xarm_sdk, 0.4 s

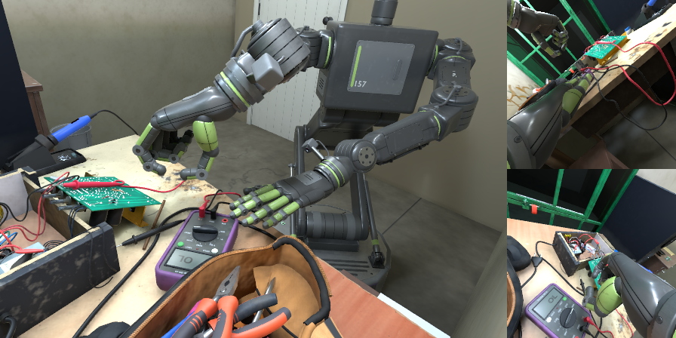R 657 -466 132, 18 -16 -97, 4 -99 17, 8, tips 18 31 107, 18 64 108, 7 43 74, -10 40 66, -21 39 59. L 554 -313 -24, 25 -39 -89, -48 75 -46, 30, tips 56 -104 75, 26 -144 97, 4 -153 102, -17 -142 101, -40 -121 88. Camera 1031 -364 358, -88 2 -47, -1 100 7
right.set_servo_cartesian([656.9, -466.4, 131.7, 170.4, -9.7, 3.9])
right.set_gripper_position(70)
right.move_thumb(18.1, 30.6, 106.7)
right.move_index(18.1, 63.8, 107.5)
right.move_middle(6.5, 43.2, 73.7)
right.move_ring(-10.0, 40.3, 66.0)
right.move_little(-21.5, 38.8, 59.1)
left.set_servo_cartesian([553.7, -313.0, -23.9, -152.5, -0.1, -147.6])
left.set_gripper_position(265)
left.move_thumb(56.0, -103.7, 74.5)
left.move_index(26.4, -143.7, 97.1)
left.move_middle(4.3, -153.4, 102.0)
left.move_ring(-17.0, -142.0, 101.3)
left.move_little(-39.5, -120.8, 88.0)

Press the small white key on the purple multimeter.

right.set_servo_cartesian([687.8, -404.2, 92.4, 168.7, -1.9, 25.1])
right.set_gripper_position(72)
right.move_thumb(18.0, 30.7, 106.7)
right.move_index(18.3, 64.4, 107.6)
right.move_middle(6.5, 43.5, 73.5)
right.move_ring(-10.0, 40.3, 65.9)
right.move_little(-21.3, 38.8, 58.8)
left.set_servo_cartesian([551.0, -311.4, -28.7, -154.1, -0.2, -147.5])
left.set_gripper_position(132)
left.move_thumb(55.8, -103.7, 74.5)
left.move_index(26.3, -144.0, 97.2)
left.move_middle(5.3, -141.5, 113.4)
left.move_ring(-17.2, -145.0, 97.3)
left.move_little(-40.1, -122.9, 85.0)
